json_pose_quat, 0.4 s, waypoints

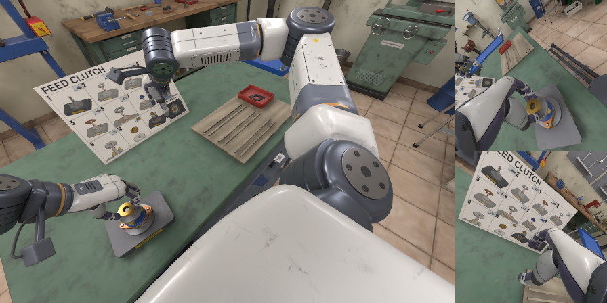R 578 -268 193, 0 0 -100, 98 -19 0, 69, tips 15 5 124, 24 89 126, 6 89 125, -10 40 66, -22 39 60. L 398 -7 115, 0 0 -100, 3 100 0, 29, tips 15 -24 124, 24 -67 126, 7 -68 125, -10 -43 56, -22 -42 51. Base. Camera 99 -57 548, 41 -47 -78, -75 -66 0
{"right": {"position": [0.578, -0.268, 0.193], "rotation": [0.001, 0.770, 0.638, 0.002], "gripper": 0.069, "thumb": [0.015, 0.005, 0.124], "index": [0.024, 0.089, 0.126], "middle": [0.006, 0.089, 0.125], "ring": [-0.010, 0.040, 0.066], "little": [-0.022, 0.039, 0.060]}, "left": {"position": [0.398, -0.007, 0.115], "rotation": [0.001, 0.016, 1.000, 0.002], "gripper": 0.029, "thumb": [0.015, -0.024, 0.124], "index": [0.024, -0.067, 0.126], "middle": [0.007, -0.068, 0.125], "ring": [-0.010, -0.043, 0.056], "little": [-0.022, -0.042, 0.051]}, "base": [0.000, 0.000, 0.000]}

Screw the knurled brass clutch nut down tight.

{"right": {"thumb": [0.015, 0.004, 0.124], "middle": [0.006, 0.090, 0.125], "little": [-0.021, 0.039, 0.059]}, "left": {"position": [0.399, -0.008, 0.115], "rotation": [0.000, 0.389, 0.921, 0.002], "gripper": 0.014, "thumb": [0.015, -0.042, 0.119], "index": [0.023, -0.059, 0.124], "middle": [0.007, -0.062, 0.123], "little": [-0.021, -0.041, 0.051]}}
